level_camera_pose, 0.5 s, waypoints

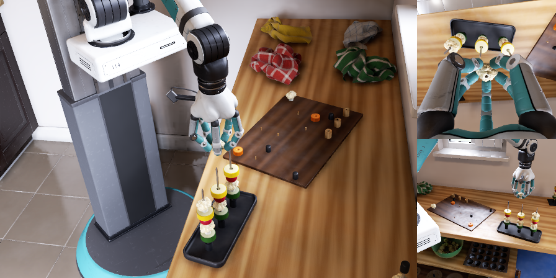R -39 712 951, 0 100 0, 95 0 30, 29, tips 0 -23 146, 22 -7 147, 13 19 146, -13 18 146, -22 -7 146. Base. Camera 1797, -5 59 81, 100 8 0
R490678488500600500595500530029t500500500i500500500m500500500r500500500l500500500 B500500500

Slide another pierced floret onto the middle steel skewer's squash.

R488684484500600500595500530015t500507497i487505494m495492495r506490494l511505494
